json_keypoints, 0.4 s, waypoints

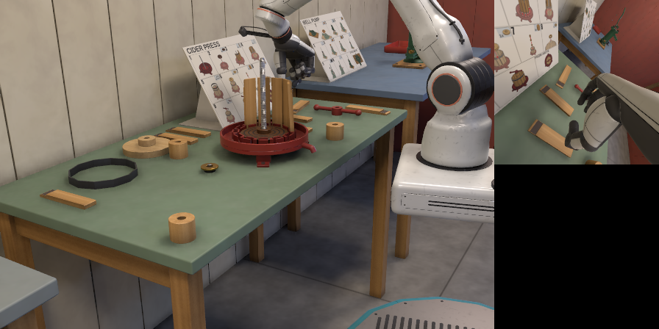R 571 -423 881, -7 3 -100, -19 -98 -2, 27, tips 23 32 155, 23 100 156, 9 62 105, -14 58 93, -30 56 85. Base. Camera 92 1375 1302, 32 -89 -34, -95 -32 -3
{"arm": {"points": [579.3, -426.2, 1000.2, 575.5, -399.4, 880.9, 566.6, -445.8, 880.2], "thumb": [23.1, 32.4, 154.5], "index": [23.4, 100.3, 156.4], "middle": [9.2, 61.6, 104.9], "ring": [-14.1, 57.5, 93.4], "little": [-30.1, 55.6, 84.6]}, "base": [0.0, 0.0, 0.000]}

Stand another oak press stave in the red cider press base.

{"arm": {"points": [623.4, -501.1, 913.5, 628.5, -481.2, 792.9, 614.1, -526.3, 794.2], "thumb": [23.3, 31.9, 154.4], "index": [23.5, 100.3, 156.3], "middle": [9.2, 61.6, 105.0], "ring": [-14.1, 57.5, 92.8], "little": [-30.0, 55.6, 84.0]}, "base": [0.3, 0.0, 0.000]}
